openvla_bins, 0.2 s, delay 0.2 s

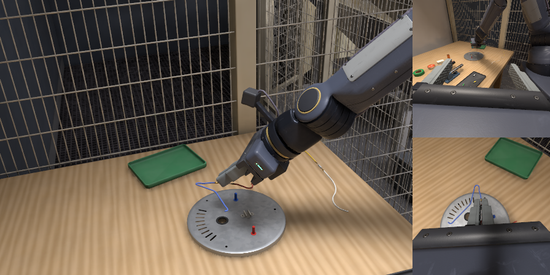R 35 73 751, -64 50 58, 37 -46 81, 3. L 500 78 318, -71 -24 66, 70 -31 65, 110. Camera 505, -6 -87 -48

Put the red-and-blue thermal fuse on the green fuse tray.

104 115 153 128 122 124 0 127 128 128 128 128 128 255
